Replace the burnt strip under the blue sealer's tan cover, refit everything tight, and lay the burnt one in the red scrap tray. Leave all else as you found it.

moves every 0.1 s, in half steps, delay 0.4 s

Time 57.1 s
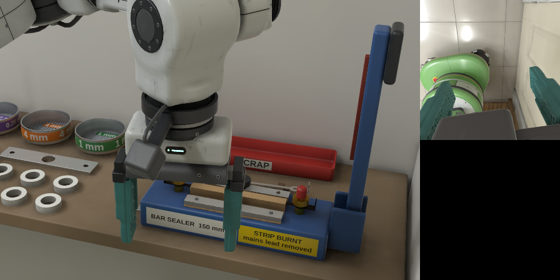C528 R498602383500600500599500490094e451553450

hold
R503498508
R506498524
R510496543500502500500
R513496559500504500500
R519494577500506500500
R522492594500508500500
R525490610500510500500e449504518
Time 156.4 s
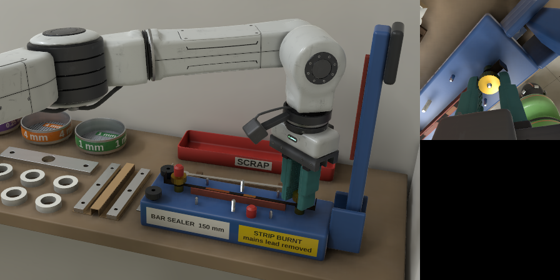C528 R541637455500600500561500421024e459580447

R443518557500596500500
R454536548502588500500e457514518
R472552528502562500500e473522508
R489556511500534500500e488528501
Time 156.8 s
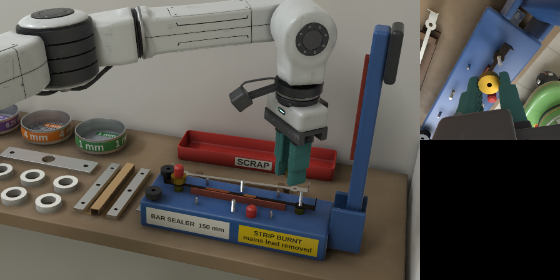C528 R536629460500600500537500407024e454575450

R498548502e498524498
R500528500500504500510
R500512498500500500508
R500504498
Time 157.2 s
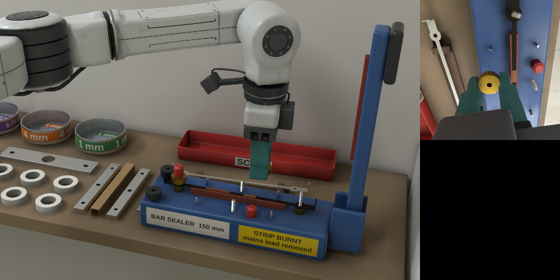C528 R527636470500600500478500402024e445579454

hold
hold
hold
hold
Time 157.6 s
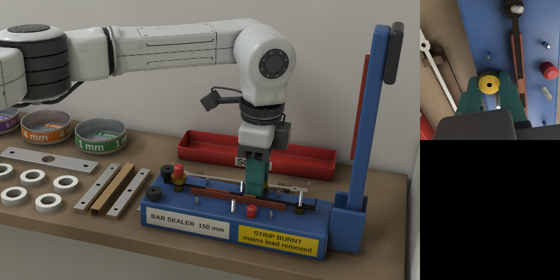C528 R526643470500600500472500404024e445582454

hold
R500482500
R498462500e498474502
R490442501e489460507
R478432500502500500494e477462512
R452440500e449476518
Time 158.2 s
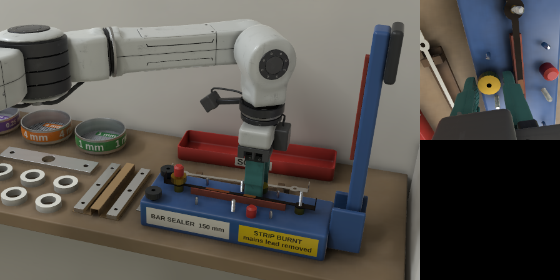C528 R526643470500600500472500404032e445582454

R430450500e430482524
R414472501e413492521
R408492500e407504518
R410500500e413502513
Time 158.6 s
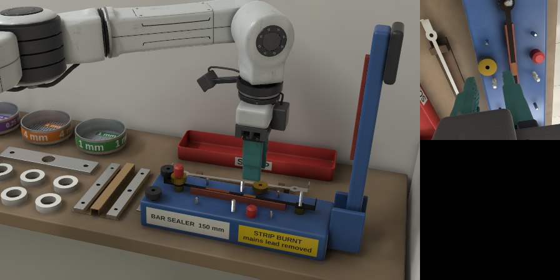C528 R524633470500600500472500404032e443576455

R418516499
R444524501
R470536501
R490540499
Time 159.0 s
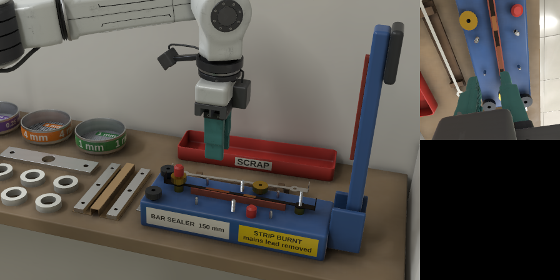C528 R507625470501600501472501404026e425574460

R496530500
R500518500
hold
R500500500500502500500
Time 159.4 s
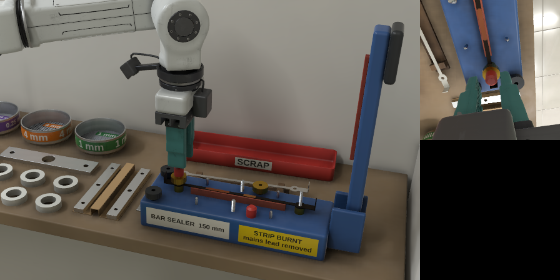C528 R495631470501600500472501404026e413578461

hold
hold
R500498498500500500474
hold
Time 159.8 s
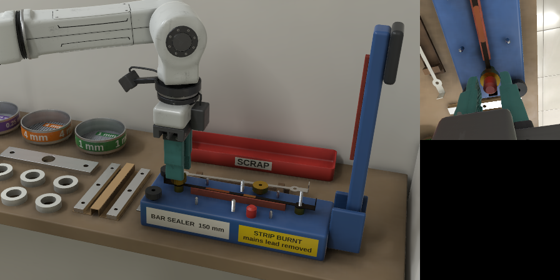C528 R494635470500600500472500404026e412580460

hold
hold
hold
hold
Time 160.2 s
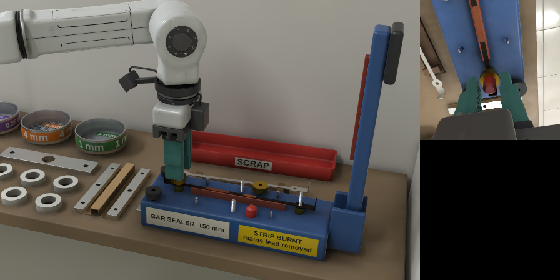C528 R494635470500600500472500404026e412580460

R500498498
R500494500
R500488500
R500482498
R500476498
R500484500
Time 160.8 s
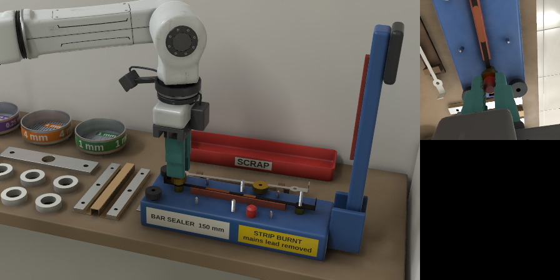C528 R494635470500600500472501404015e412580460

R500490500
hold
hold
hold
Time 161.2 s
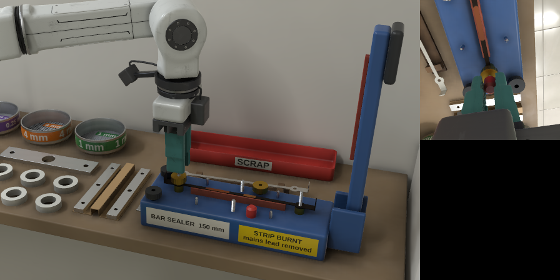C528 R494632470500600500472501404015e412579461

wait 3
R500500500
hold
hold
R511492489
R526486476e524484500
R547488460
R560500449
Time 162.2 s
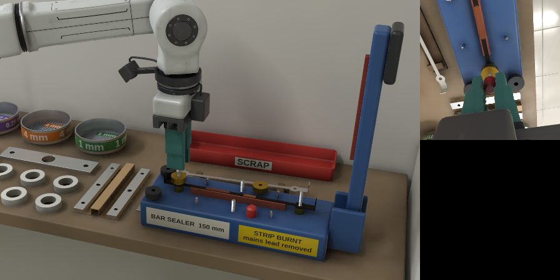C528 R494631470500600500472500404015e412578461

R556522451
R541538462
R522550478
R509552491
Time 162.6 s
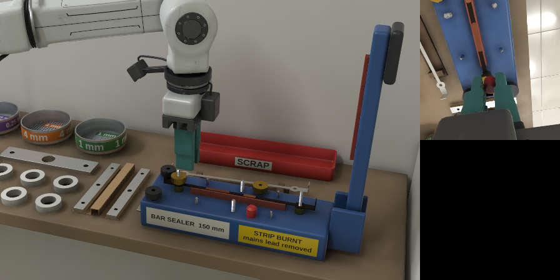C528 R500629466500600500472500404015e417576460

R502540498
R500526500500500500510
R498512500500500500508
R500504500
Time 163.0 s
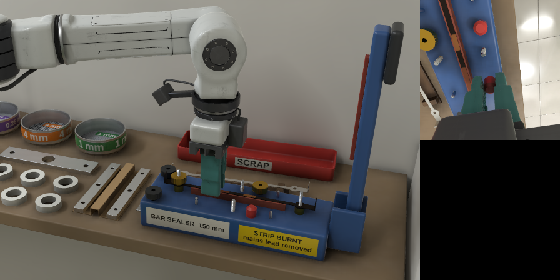C528 R509636458500600500472500404015e426581459

hold
hold
hold
hold
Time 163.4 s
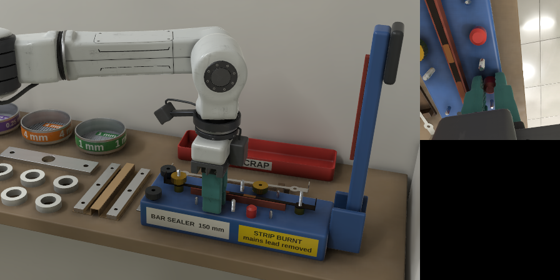C528 R509643457500600500472500404015e426585458

hold
R500482500e500484502
R498462502500504500500e498472504
R491446507500524500500e495464506
R481444514500548500510
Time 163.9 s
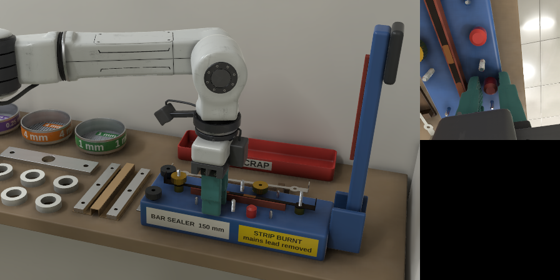C528 R509643457500600500472500404023e426585458

R466454527500570500500
R451474540500582500500
R446496545500578500500e446494505
R453510538500564500500e454498502
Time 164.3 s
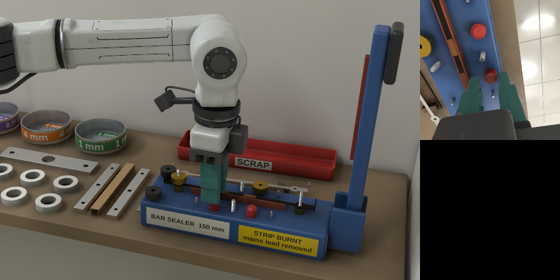C528 R508636458500600500465500406023e426580459

R470526525500542502500
R487538511500520502500
R498538500500508500500
R500530500
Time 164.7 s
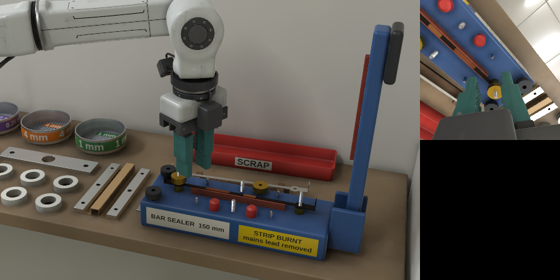C528 R499630466500600500422500438032e417577461

R500516500
hold
hold
hold
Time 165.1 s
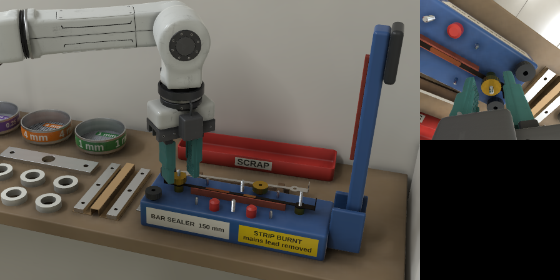C528 R495637469500600500411500455033e413580460

hold
R500500500500500500480
hold
hold
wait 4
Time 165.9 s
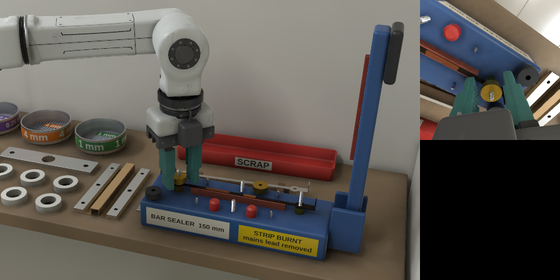C528 R495639469500600500411500455033e413581460

hold
R500498500500490500500
R500498500500474500500
R502498502500448500500e504498502
R504498502500418500500
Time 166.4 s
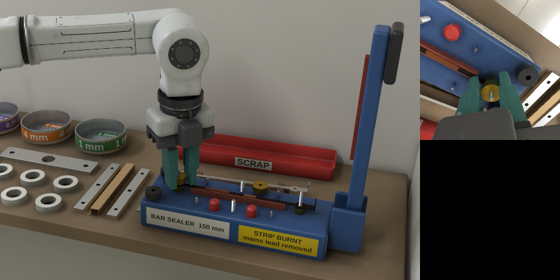C528 R495639469500600500411500455023e413581460

R504498504500396500500
R502498504500390500500e502508498
R502498506500390500500
R501498506500390500500e504502500
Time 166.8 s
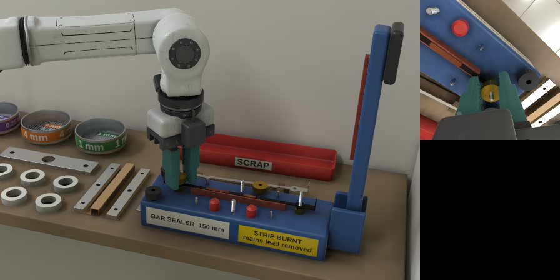C528 R495639469500600500421500439023e413581460

R499498506500390500500
R499498506500390500500
R498498504500416500510
R498498502500460500507
